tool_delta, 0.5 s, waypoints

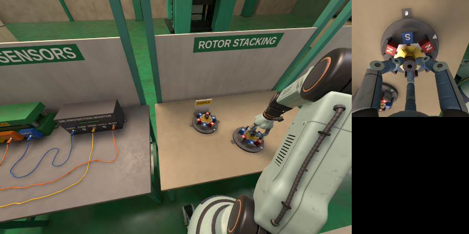R 482 608 399, 0 100 0, -42 0 -91, 26, tips 0 -23 146, 17 10 147, -17 11 146. Base. Camera 700, 0 76 65, 100 0 0

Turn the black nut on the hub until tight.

R499499500500500417508t500497499i505502499m495503499 B500500500
